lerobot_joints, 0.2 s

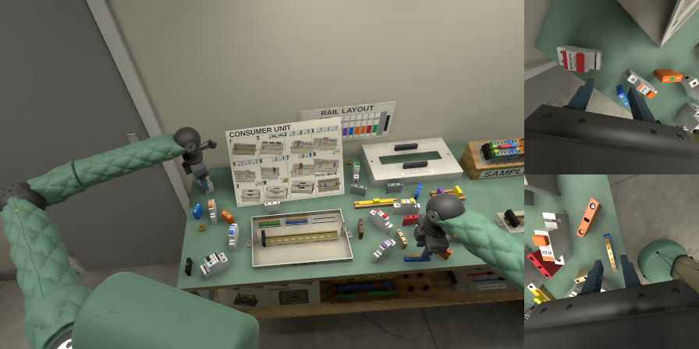R joints 87 85 -92 124 -93 86 -60, 569 -496 67, 0 0 -100, -99 -15 0, 32. L joints 93 54 -94 110 -88 88 6, 735 269 113, -1 0 -100, -76 -64 1, 61. Torso joints 621. Camera 10 -181 992, 65 19 -73, 18 -98 -10
{"right_j1.pos": 86.8, "right_j2.pos": 85.4, "right_j3.pos": -91.7, "right_j4.pos": 124.2, "right_j5.pos": -93.2, "right_j6.pos": 85.9, "right_j7.pos": -59.7, "right_grip.pos": 29, "left_j1.pos": 93.4, "left_j2.pos": 54.4, "left_j3.pos": -93.7, "left_j4.pos": 109.9, "left_j5.pos": -88.3, "left_j6.pos": 88.4, "left_j7.pos": 5.6, "left_grip.pos": 55, "t1.pos": 621.4}

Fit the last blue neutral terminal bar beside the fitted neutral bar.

{"right_j1.pos": 87.3, "right_j2.pos": 85.5, "right_j3.pos": -91.3, "right_j4.pos": 124.4, "right_j5.pos": -92.7, "right_j6.pos": 86.6, "right_j7.pos": -59.7, "right_grip.pos": 29, "left_j1.pos": 94.9, "left_j2.pos": 52.9, "left_j3.pos": -95.1, "left_j4.pos": 103.4, "left_j5.pos": -87.7, "left_j6.pos": 87.9, "left_j7.pos": 4.0, "left_grip.pos": 55, "t1.pos": 614.7}
